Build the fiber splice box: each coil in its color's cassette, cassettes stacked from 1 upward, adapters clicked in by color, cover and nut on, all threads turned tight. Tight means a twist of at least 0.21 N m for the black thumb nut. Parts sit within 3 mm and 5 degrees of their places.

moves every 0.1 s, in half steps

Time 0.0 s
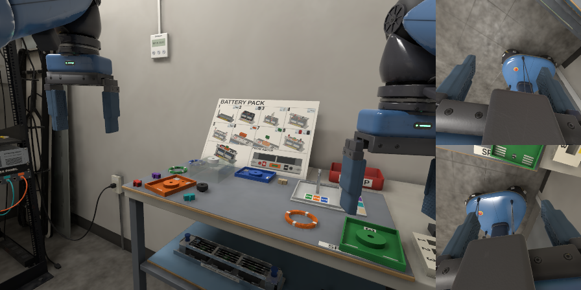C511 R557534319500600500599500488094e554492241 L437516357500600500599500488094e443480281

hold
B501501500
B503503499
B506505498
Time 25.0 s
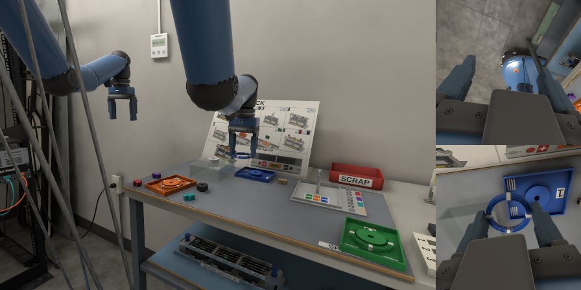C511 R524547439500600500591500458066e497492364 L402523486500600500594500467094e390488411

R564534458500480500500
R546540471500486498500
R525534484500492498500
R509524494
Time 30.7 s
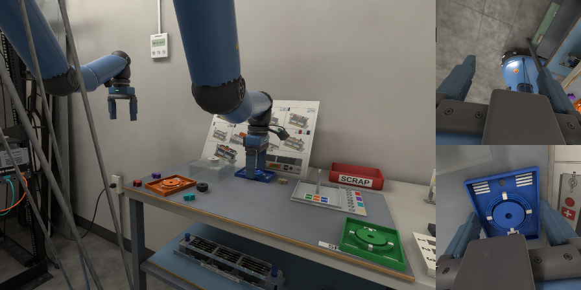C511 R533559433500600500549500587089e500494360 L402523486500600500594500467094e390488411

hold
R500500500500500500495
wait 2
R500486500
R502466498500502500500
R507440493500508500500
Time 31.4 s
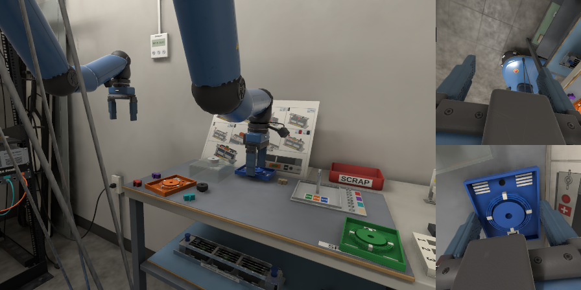C511 R533556433500600500550500587089e500494360 L402523486500600500594500467094e390488411

R513422484500516500500
R528422470500534500500
R542434457498552500500
R552456448498560502500
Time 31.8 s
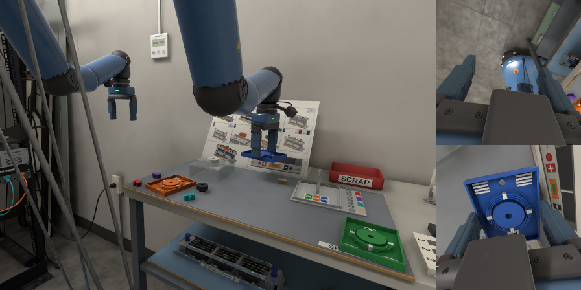C511 R539540427500600500570499571089e501495357 L402523486500600500594500467094e390488411

R554476447500564502500
R554490445500566500500
R554498445498566500500
R554500445498566500500
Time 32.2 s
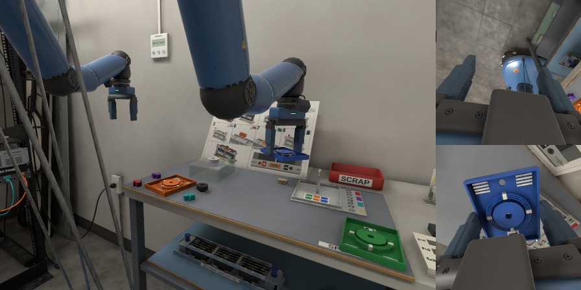C511 R552537414499600500596501528089e504495353 L402523486500600500594500467094e390488411

R554500445500564498500
R554500447500564498500
R552502448500562500500
R544504455500554500500
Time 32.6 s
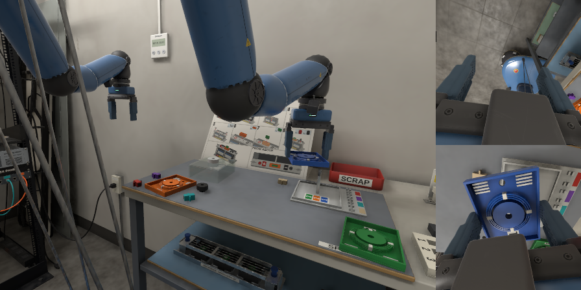C511 R564537403500600500598500479089e507496349 L402523486500600500594500467094e390488411

R537506464498544500500
R525506474498530500500
R513506486500516500500
R505504495500506500500
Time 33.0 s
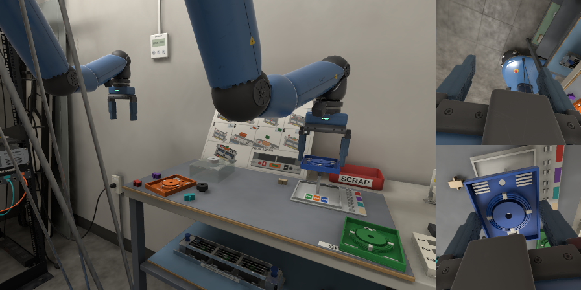C511 R570539397500600500590500455089e509496347 L402523486500600500594500467094e390488411

hold
hold
R500510500
R500520498
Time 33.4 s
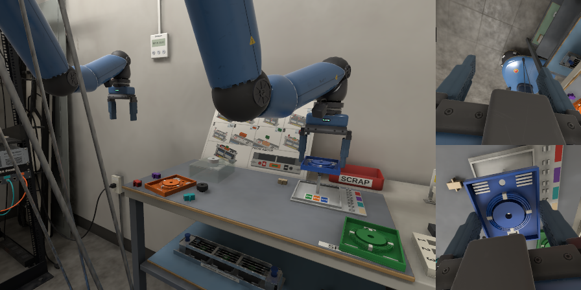C511 R570539397500600500589500455089e509496347 L402523486500600500594500467094e390488411

R498524498
R498524500
R498520500
R500512500
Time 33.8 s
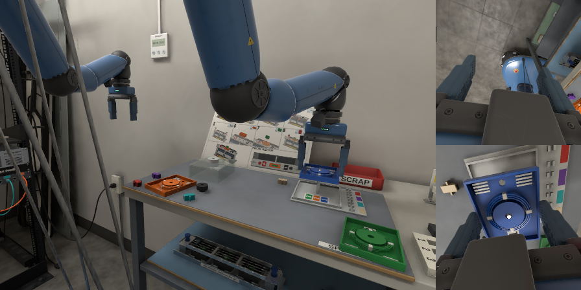C511 R570545396500600500589500455089e508496347 L402523486500600500594500467094e390488411

hold
hold
R500500500
hold
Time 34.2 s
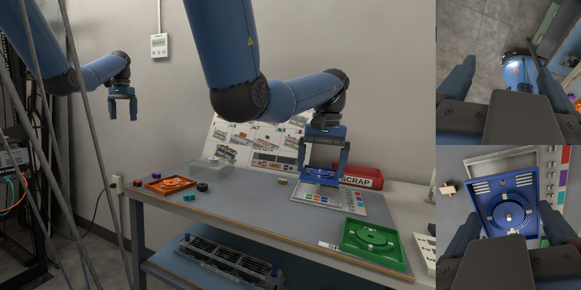C511 R570546396500600500589500455089e508496346 L402523486500600500594500467094e390488411

R500500500
R500508500
R500520500
R500530498
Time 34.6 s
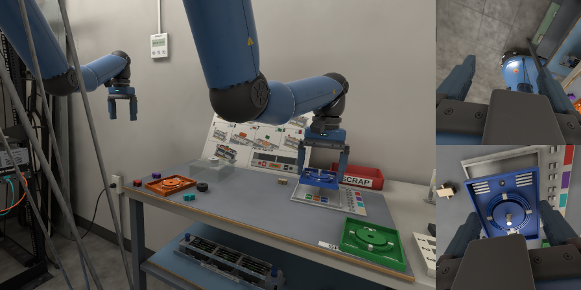C511 R570549396500600500589500455089e508496346 L402523486500600500594500467094e390488411

R500536498
R500536500
R500532500
R500522500
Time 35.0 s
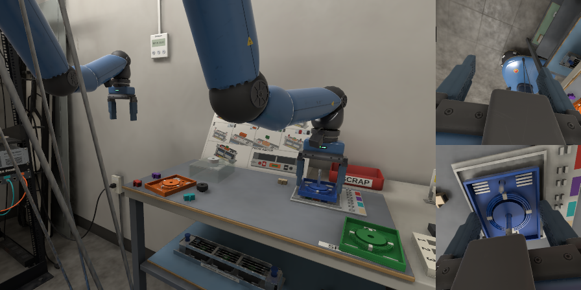C511 R570557396500600500589500455089e508496346 L402523486500600500594500467094e390488411

R500512500500500500510
R500504500
hold
hold
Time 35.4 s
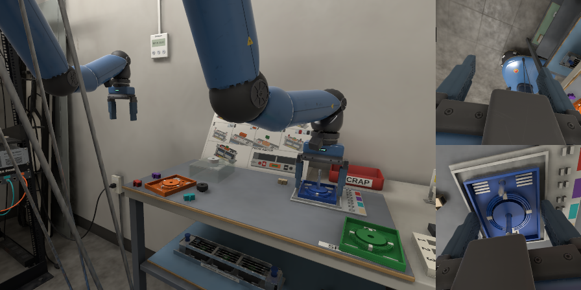C511 R570558396500600500589500455094e508496346 L402523486500600500594500467094e390488411

hold
hold
R498482500
R496460499
R488434500500502498500
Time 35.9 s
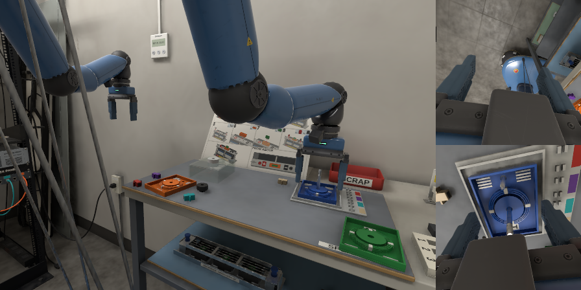C511 R569552396500600500589500455094e508496346 L402523486500600500594500467094e390488411

R473418501
R446432505500504500500
R420460506500506502500
R401482507500506502500
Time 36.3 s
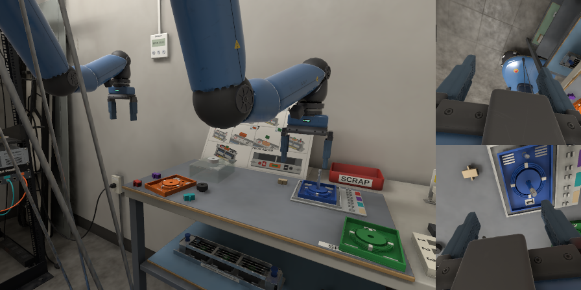C511 R556540397500600500588500452094e501498343 L402523486500600500594500467094e390488411

R395494508500506500500
R393500510500506500500
R391502509500506502500
R391502507500506502500
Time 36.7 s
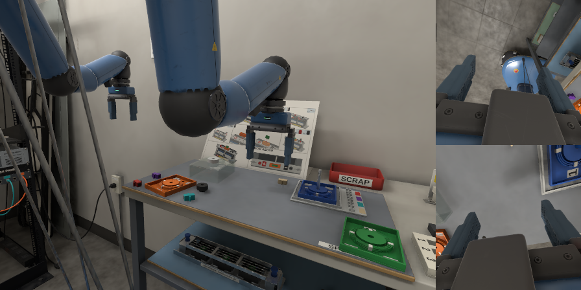C511 R532539399501600500585499448094e490501336 L402523486500600500594500467094e390488411

R393502508500506502500
R393502508500506502500
R393502510502508502500
R393504510502508502500
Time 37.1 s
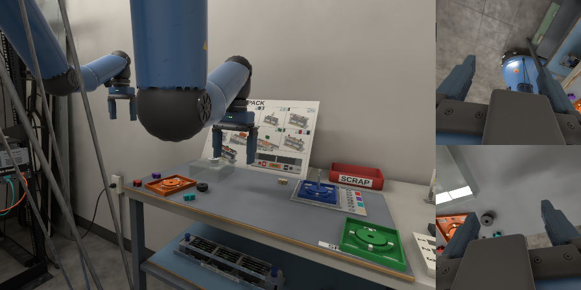C511 R508540401500600500582500443094e485501328 L402523486500600500594500467094e390488411

R393506510500506500500
R393510510500506500500
R393514510502506502500
R395522508500506502500
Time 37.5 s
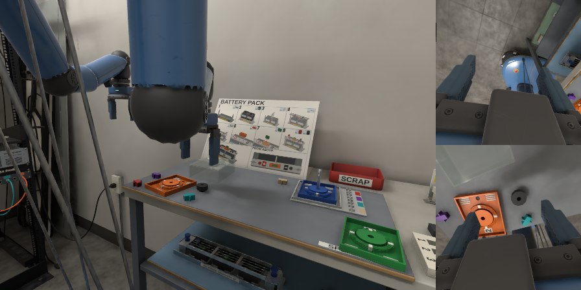C511 R485542403501600500579499439094e484501325 L402523486500600500594500467094e390488411

R399530507500506502500
R417538508502506502500
R440544506502504502500
R465538504
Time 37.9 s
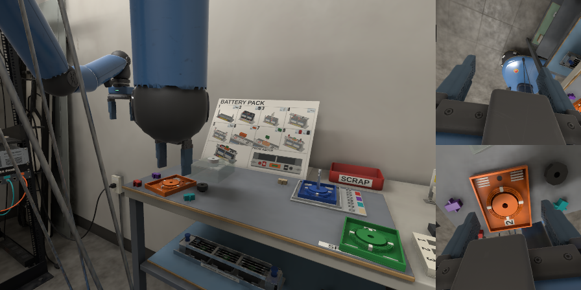C511 R469551404501600500577499437094e484501326 L402523486500600500594500467094e390488411

R486528502
R496514501
R500504500
hold
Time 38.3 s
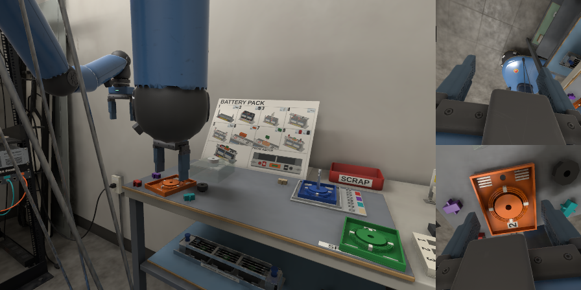C511 R468553404500600500577500437094e484501326 L402523486500600500594500467094e390488411

hold
R500514500
R500528500
R500530500
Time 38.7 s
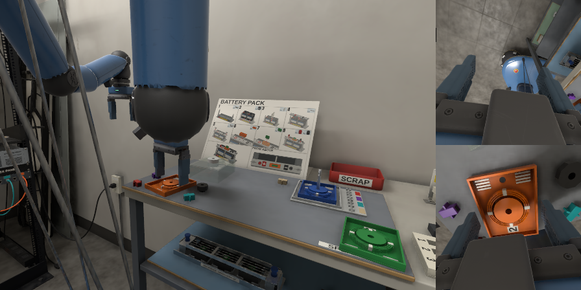C511 R468557404500600500577500437094e484501326 L402523486500600500594500467094e390488411

R500524500
hold
hold
R498500498
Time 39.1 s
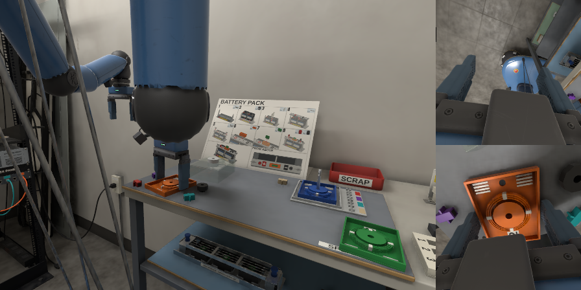C511 R468559404500600500577500437094e484501326 L402523486500600500594500467094e390488411

R500500498500500500491
R500500500
hold
hold
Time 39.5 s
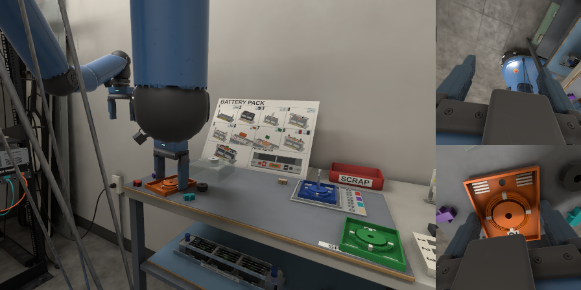C511 R468560404500600500577500437089e484501326 L402523486500600500594500467094e390488411

hold
hold
R500500500500500500495
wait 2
R500484500
R504466499
R519442497
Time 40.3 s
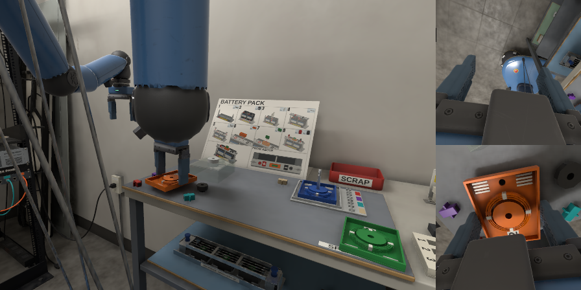C511 R469554404500600500577500437089e484501326 L402523486500600500594500467094e390488411

R539428497500498500500
R562432495498496500500
R580446494498496500500
R591460492500494500500
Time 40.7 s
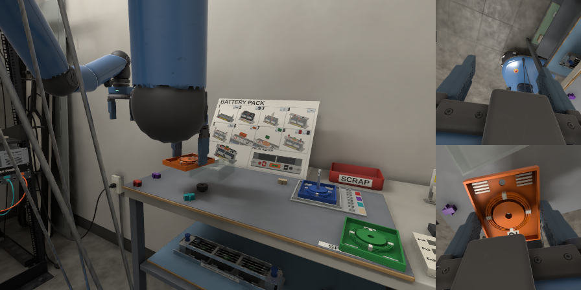C511 R483541403499600500579501439089e484501326 L402523486500600500594500467094e390488411

R597472491500494498500
R599482491498494498500
R601488493498494498500
R601492493500494498500
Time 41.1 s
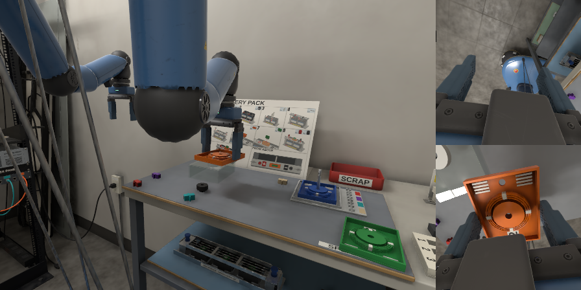C511 R505537401499600500582501443089e484501327 L402523486500600500594500467094e390488411

R603494492500494498500
R603498492500494498500
R603500492500494498500
R603500492498494498500
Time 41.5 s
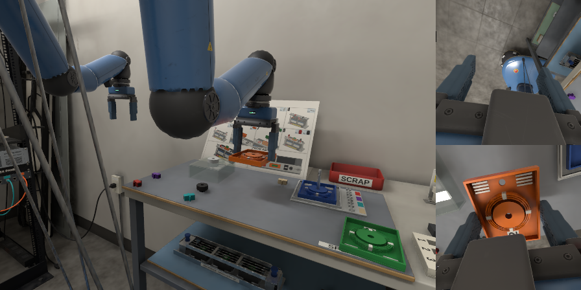C511 R528536399499600500585501447089e488501333 L402523486500600500594500467094e390488411

R603500492498492498500
R601502493500492498500
R601502493500494498500
R601502491500494498500
